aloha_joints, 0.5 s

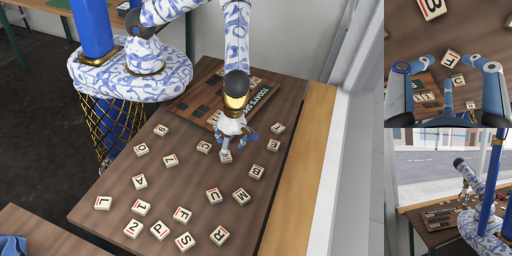R joints -15 55 -54 105 57 52 80, 483 -184 57, 0 1 -100, -83 -56 0, 62, tips 0 -39 147, 34 20 147, -34 20 147. Torso joints 575. Base. Camera 658 -837 777, -31 65 -69, 90 43 0
[-0.261, 0.955, -0.934, 1.827, 0.989, 0.913, 1.394, 0.44, 0.000, -0.039, 0.147, 0.034, 0.020, 0.147, -0.034, 0.020, 0.147, 0.575, 0.000, 0.000, 0.000]

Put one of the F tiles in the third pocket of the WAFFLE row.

[-0.237, 1.018, -0.896, 1.818, 1.057, 0.876, 1.351, 0.44, 0.000, -0.039, 0.147, 0.034, 0.020, 0.147, -0.033, 0.019, 0.147, 0.575, 0.000, 0.000, 0.000]
